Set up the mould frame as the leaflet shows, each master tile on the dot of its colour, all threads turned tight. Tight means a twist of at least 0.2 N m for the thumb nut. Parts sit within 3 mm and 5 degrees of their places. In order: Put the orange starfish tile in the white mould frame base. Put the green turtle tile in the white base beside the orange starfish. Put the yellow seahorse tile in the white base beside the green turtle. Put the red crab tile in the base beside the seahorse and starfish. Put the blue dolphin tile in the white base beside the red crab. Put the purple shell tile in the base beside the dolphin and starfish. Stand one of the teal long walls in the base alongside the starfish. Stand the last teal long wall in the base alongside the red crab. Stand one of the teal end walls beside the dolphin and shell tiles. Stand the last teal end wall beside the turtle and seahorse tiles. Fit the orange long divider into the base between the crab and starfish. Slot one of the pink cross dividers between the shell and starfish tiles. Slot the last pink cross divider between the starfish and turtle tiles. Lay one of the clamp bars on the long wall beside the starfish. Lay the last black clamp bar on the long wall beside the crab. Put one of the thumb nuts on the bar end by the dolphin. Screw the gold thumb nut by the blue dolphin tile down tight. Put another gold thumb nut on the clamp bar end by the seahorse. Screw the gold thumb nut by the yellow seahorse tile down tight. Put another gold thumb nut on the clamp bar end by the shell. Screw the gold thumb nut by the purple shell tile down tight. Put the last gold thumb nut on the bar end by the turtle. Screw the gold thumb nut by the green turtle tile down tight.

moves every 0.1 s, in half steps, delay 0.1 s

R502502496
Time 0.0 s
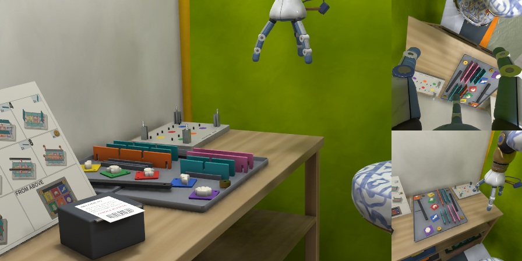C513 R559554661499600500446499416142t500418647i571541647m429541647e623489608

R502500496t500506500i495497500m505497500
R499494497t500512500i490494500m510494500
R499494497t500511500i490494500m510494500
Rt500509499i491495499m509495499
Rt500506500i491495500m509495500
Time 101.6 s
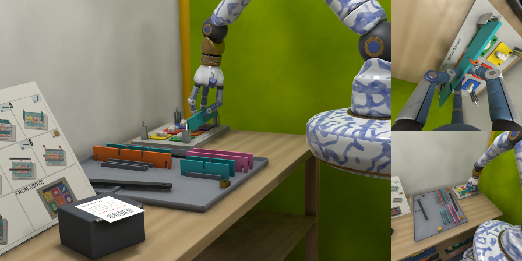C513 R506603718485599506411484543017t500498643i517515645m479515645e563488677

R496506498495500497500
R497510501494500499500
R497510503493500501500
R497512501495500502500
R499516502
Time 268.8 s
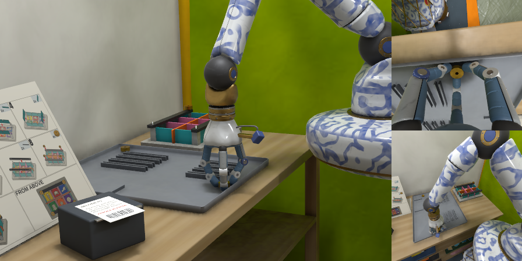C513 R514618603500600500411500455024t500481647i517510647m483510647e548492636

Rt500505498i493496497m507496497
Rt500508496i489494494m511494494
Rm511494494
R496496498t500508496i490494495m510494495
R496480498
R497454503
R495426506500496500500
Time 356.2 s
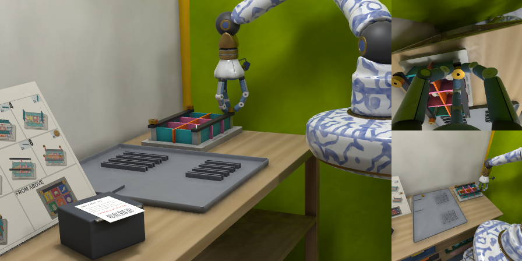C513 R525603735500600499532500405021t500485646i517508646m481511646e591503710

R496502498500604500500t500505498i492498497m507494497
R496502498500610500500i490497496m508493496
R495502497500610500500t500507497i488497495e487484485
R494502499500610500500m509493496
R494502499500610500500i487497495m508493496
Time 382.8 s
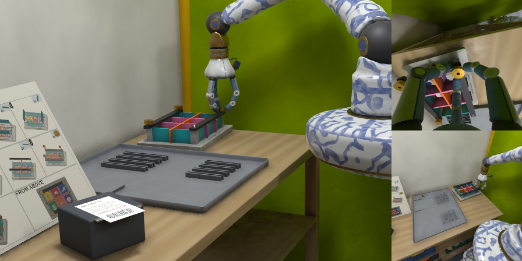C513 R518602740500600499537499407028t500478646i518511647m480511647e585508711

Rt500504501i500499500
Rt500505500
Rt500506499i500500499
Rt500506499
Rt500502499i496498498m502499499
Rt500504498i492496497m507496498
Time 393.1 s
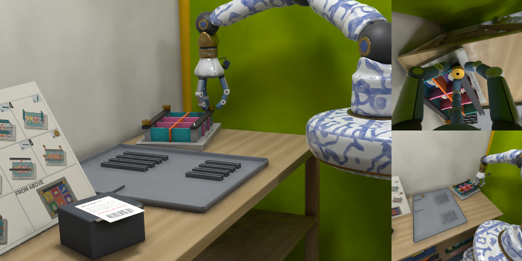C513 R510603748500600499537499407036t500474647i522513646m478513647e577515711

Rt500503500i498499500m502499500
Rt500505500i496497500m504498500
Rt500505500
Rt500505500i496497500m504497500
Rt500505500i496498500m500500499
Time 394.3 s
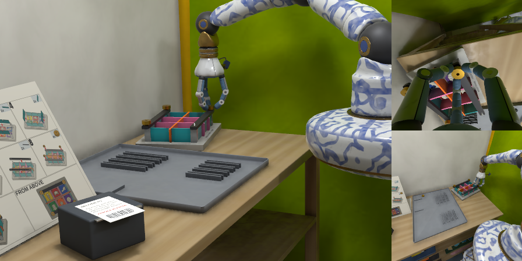C513 R510603748500600499537499407023t500484646i517509646m480512646e577515711

R496502498501584498500i491497497m507496497
R496502498499606497500m506495497
R496502498499610497500i489500496m504492497e497490492
R495502497501610498500t500506498i487502496m505492497
R495502497501612498500t500506497i484503495m507492496
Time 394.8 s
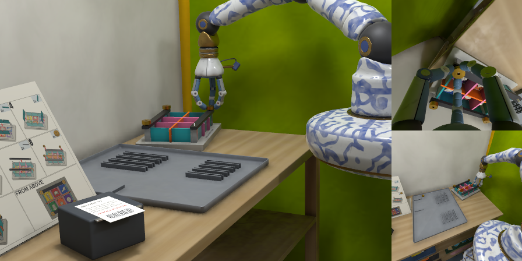C513 R510602748500600499470499405021t500485646i519504646m482512646e574513708

R494502495500610500500i483505495m509494496
R491502496498610499500
R489502495498610499500i482509495m510494496
R489502495501612498500m509492495
R488502497501610498500
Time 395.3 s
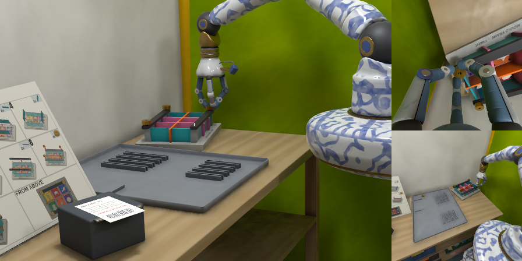C513 R511602748500600498404500474017t500487645i518499645m483509645e571509705

R488502497500610500500m509494496
R489500499500610500500m511496495e493494490
R489500499501612498500t500504499i492506498m509500497e491496491
R491500500501612498500
R492502503501612498500i493504499
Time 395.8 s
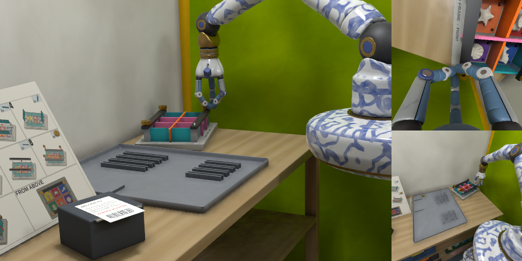C513 R510602747500600499425501566005t500491643i510497642m488503642e567507700

R494504504501610498500t500504499m504500499
R496506505501610498500i493505499m502500500
R498506504501610498500i492505499
R499506506499612497500t500503499i495507501m498501502
R499508506499588497500t500500502i499510505m496502505
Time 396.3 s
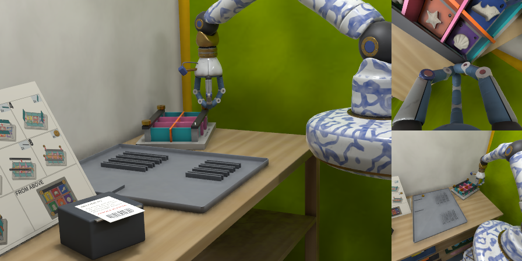C513 R509602746500600499513501599003t500491645i510495642m492504642e562506695

R500508509501546498500
Rt500503501i499511505m499500503
Rt500505500i498511504m503498501
R497504501500500500500t500506499i497511504m504498500
Rm505497499
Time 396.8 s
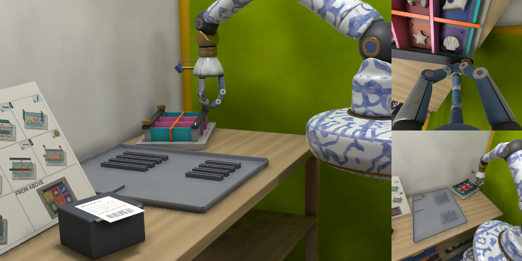C513 R509601746499600498551502586007t500488648i509493643m489506647e560506693

Ri497510502m505497500
Rt500503498i499510501m503499500
Rt500506496i496509499m504498497
Ri497506499m503499497
Rt500501498i501508501m499501499
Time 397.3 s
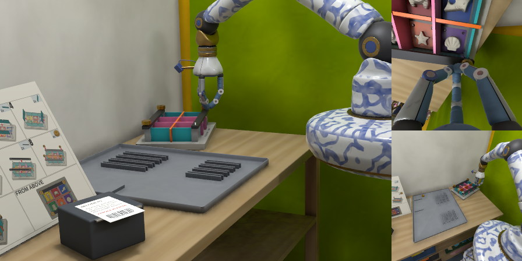C513 R509601746499600498551503586001t500490648i509495644m495503646e560505693

Rt500490500i510514503m490505501
Rt500481500i518519504m483509502
Rt500481500i520520504m483509501
Rt500489500i521521506
Rt500497500i519521506
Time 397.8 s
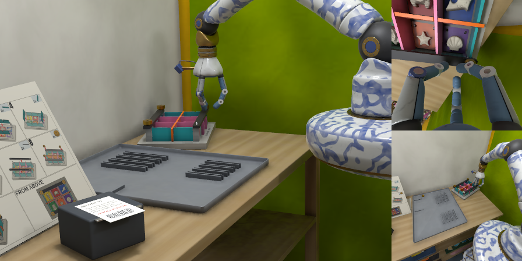C513 R509601746499600498551503586028t500472647i514502641m480511647e560505693

Ri520519506
Rt500501499i519520506
R497494507t500502499i520520506
R497480507i522520506
R498470510t500501500i522520506
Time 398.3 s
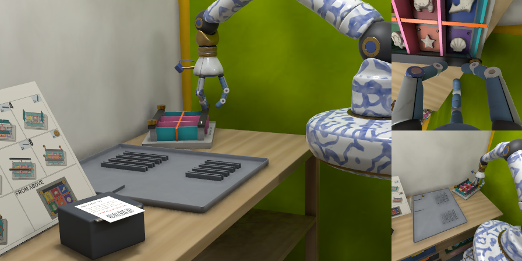C513 R509600745499600498551503586036t500472646i519512644m476513646e560505693

R500474504i514511503
R497480501i494493499
R496488498t500501500i488487498
R496496498i488488498
hold
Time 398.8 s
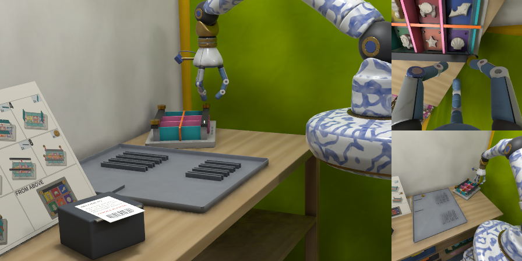C513 R509594747499600498551502586042t500473646i529518648m476513646e561503692

hold
hold
hold
R494506517
R491508533
R490508541
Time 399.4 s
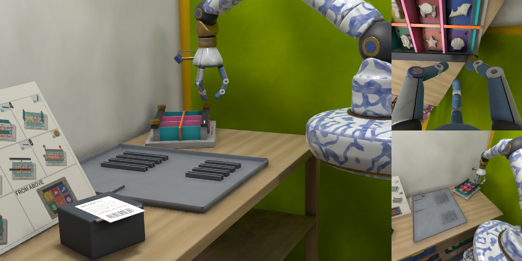C513 R509594748499600498551502586038t500473646i524514647m476513646e561504693

R490508537
R491506524
R493506515
hold
hold
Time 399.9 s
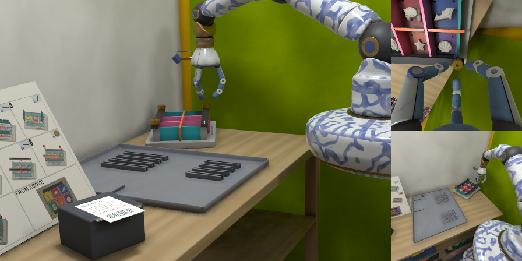C513 R507595756499600498551502586038t500473646i524514647m476513646e559512697

R497502501
hold
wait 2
R496516498t500501500i496498499m502499500
R496530500t500505499i492495497m507496498
R496534500t500501500i497498499m502499500
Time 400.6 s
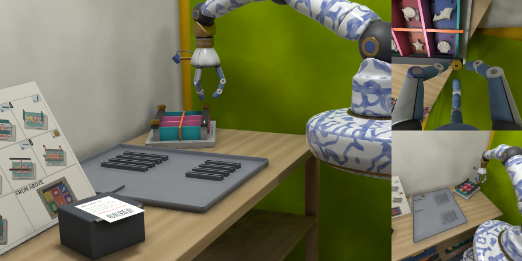C513 R507596756499600498551502586037t500473646i523513647m477513646e559513698

R496530500i502501500m499501500
R498522499i504502501m497502501
R498514499
R498508499
hold
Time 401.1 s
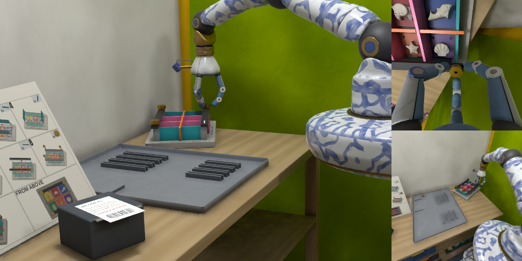C513 R507602756499600498551502586035t500475646i522512646m478513646e558516699

hold
hold
R496502500500456500500
R496502500501410503500
R498504499501388503500
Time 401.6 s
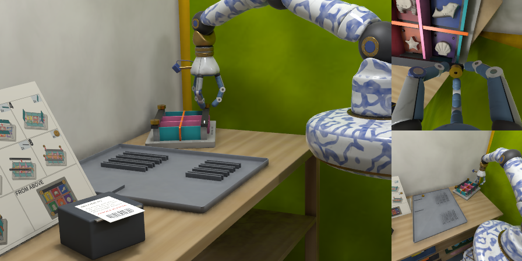C513 R507602756499600498532502595035t500474646i522513646m478513646e558516699

R498504499501388503500
R497502501501388503500
R497502501501388503500
R498502499501388503500
R496504498501388503500
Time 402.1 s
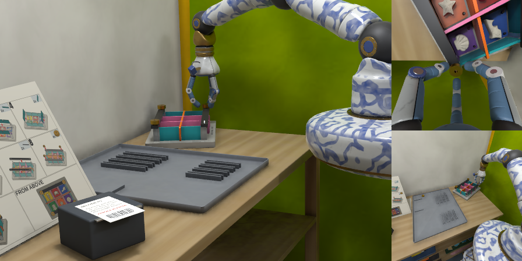C513 R507602756499600498437501578035t500474646i522513646m478513646e562516702

R498504499501388503500
R498504499501388503500
R497502501501388503500e522508519
R496502500501386503500
R497502501502386501500
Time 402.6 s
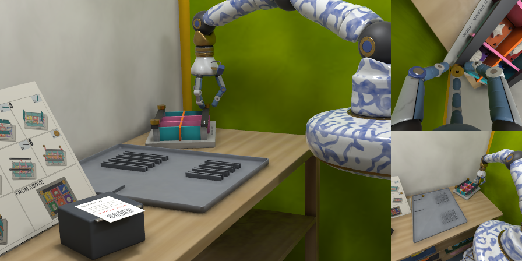C513 R507602756499600498401498488035t500474646i522513646m478513646e565518705

R496504498502388501500
R498504499501388503500
R497504501501388503500
R498504499501386503500
R496504498501386503500
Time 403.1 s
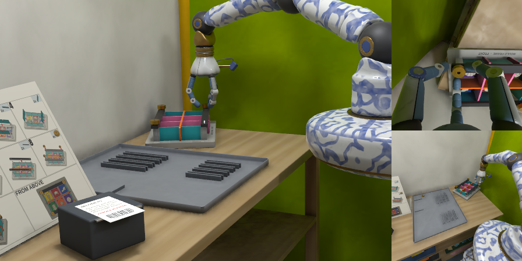C513 R506602756499600498458498409035t500474646i522513646m478513646e567520708

R498502499501386503500
R497502501501394503500
R497502501501434503500
R496504498502474501500
hold
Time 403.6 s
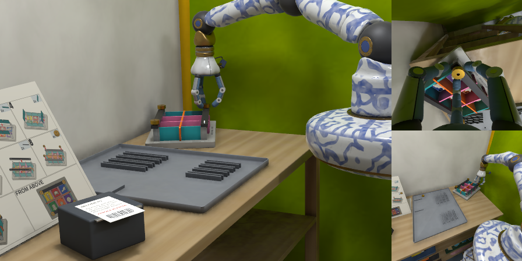C513 R507603756499600498536498407035t500474646i522513646m478513646e570521710

hold
R497502501t500502500i498499500m502499500
Rt500504500i496498500m504498500
Rt500504500
Rt500504500i496498500m504498500
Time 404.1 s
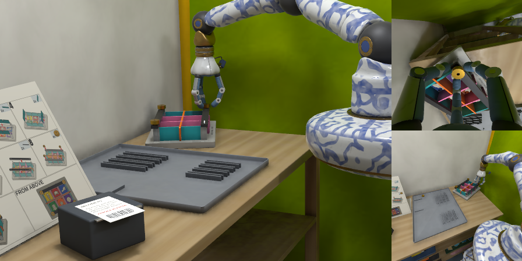C513 R506603756499600498537499407030t500477646i520511646m479512647e570521710

Rt500504500i496498500m499500500
Rt500504500i496498500
Rt500504500i500501500
Rt500504500i501501500
Rt500504500m501500500
Rt500502500
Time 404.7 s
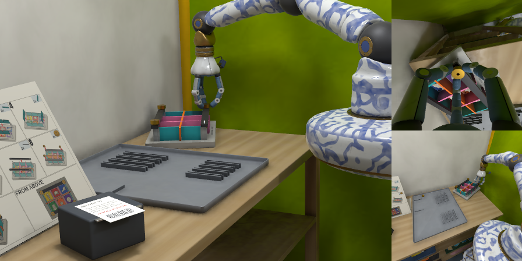C513 R507603756499600498537499407025t500484647i518511647m479512647e570521710

Rt500502499i495497498m505497498
Rt500505497i491495496m509495496
R498504499498506499500t500504497i494496497m507496497
R498502499498544499500i494496497e506502505
R496502498499584497500t500505498i493496497m507496497
R496502498499604497500i492497497
R496502498499608497500t500505498i490499497m507494497
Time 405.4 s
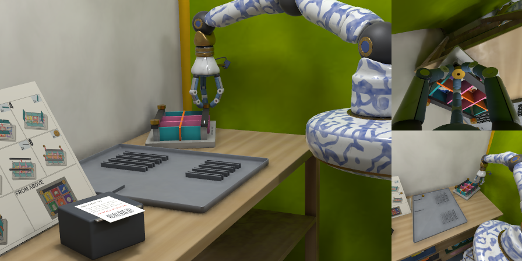C513 R507603756499600498507498400021t500485645i518507646m481512646e569521709

R497502497499612497500t500506497i487501495m507493496
R495502496499610497500i485503495m508493496
R494502495499610497500i485506496m508492496
R491502496499610497500t500504498
R491502496499610497500i483508495m507494496
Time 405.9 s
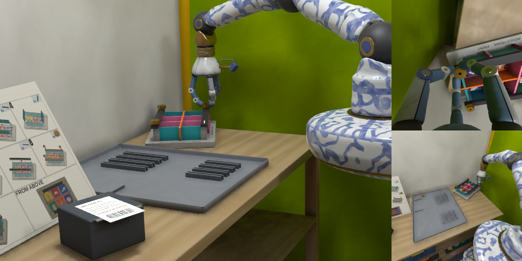C513 R508603757499600498421498439018t500487645i520502645m483509645e567519707

R488502497498612499500i483509496m508495496
R486500496498612499500t501503499m508494496
R484500497499612497500t501503499
R487500500499610497500t500507498i487507498m507499498e495498496
R486500502501612498500t500508497i489510499m508498497e497498497
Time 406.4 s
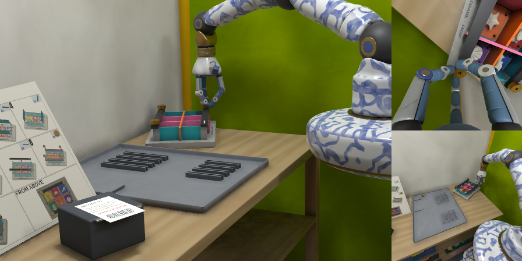C513 R508603756500600498405501532017t500486645i517494643m484506645e564517704

R486500502501612498500i489511499
R486502502501612498500
R487506505501610498500i494514503
R489504506501612498500
R488504508501612498500
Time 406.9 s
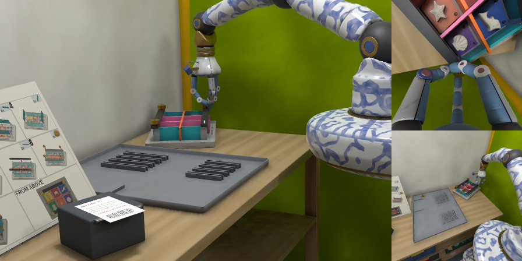C513 R508602755500600497474503597016t500485647i509488638m486512645e561516701

R490506508501610498500t500510496i495514503m508493496
R493506506501612498500
R496506505502612496500
R497506507500612496500
R498506508500612496500t500509496
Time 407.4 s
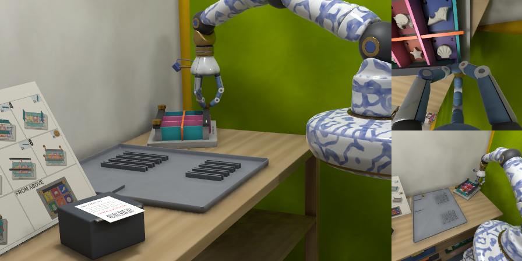C513 R507602755499600498567502574014t500487646i509490639m485512646e557515698

R501506507500612496500m509494496
R504506506500610496500
R506506505500612496500i494511503
R508506506500606496500t500509496
R505506504500568496500i494509502
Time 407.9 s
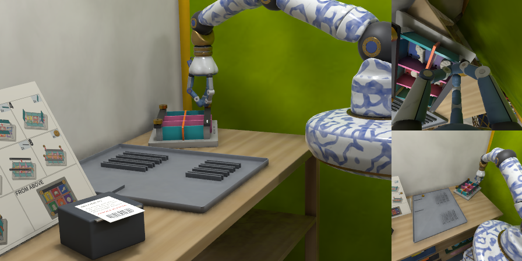C513 R506601755498600498599501485005t500489646i509493639m491505643e554516695

R504506502499526497500m502499499
R504508502t500508496i494507501
Rt500503501i501511507m496502505
Rt500495501i508509506m492504505
Rt500488500i513512506m488507504
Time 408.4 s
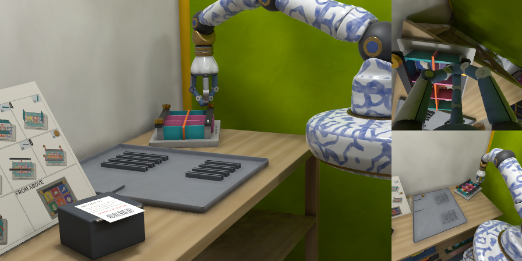C513 R506601756498600498589501455002t500490647i508494641m493504643e553517694

Rt500483499i518515505m486508501
Rt500487499i521518506
Ri523521507
Rt500499500i524522509
R509504504i525525509
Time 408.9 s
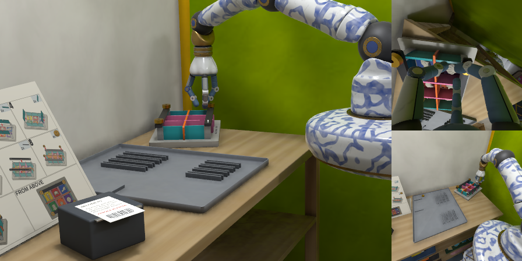C513 R505602755498600498590501456028t500473646i513497639m478513646e553517694

R507496503i524525508
R505484503i523525507
R505474503i518523505
R503474499
R498480499i494498500
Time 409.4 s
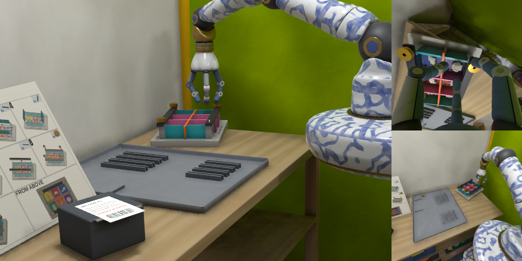C513 R507598756499600498589500455049t500473647i537525649m477513646e554515693

R497490501i487486498
R497498501i486484498
hold
Ri495495499
hold
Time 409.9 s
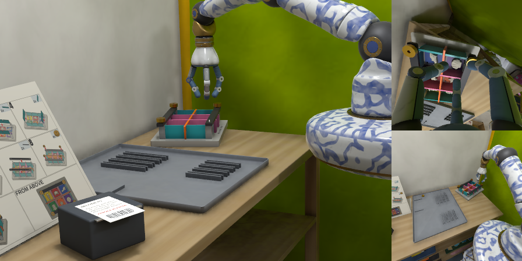C513 R507594756499600498590500456040t500473647i526516647m477513646e554514693

hold
R513504501
R530504503
R538504504
R533502504
